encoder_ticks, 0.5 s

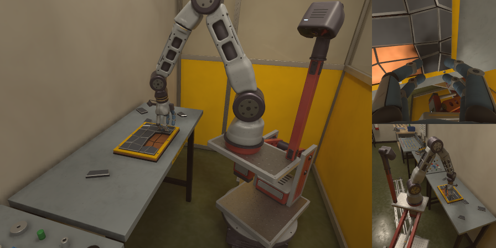R joints 56 22 131 -22 33 115, 467 -343 56, -22 -5 -98, -86 -46 21, 42, tips 18 -29 146, 18 28 146, -18 26 146, -18 -27 146. Torso joints 361. Base. Camera 1051 476 546, -59 -68 -43, -76 65 2
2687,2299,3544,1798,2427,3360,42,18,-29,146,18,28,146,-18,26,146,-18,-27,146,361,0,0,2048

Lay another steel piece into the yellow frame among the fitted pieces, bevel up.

2915,2305,3490,1902,2425,3206,46,18,-30,147,18,31,147,-18,30,146,-18,-31,146,361,0,0,2048
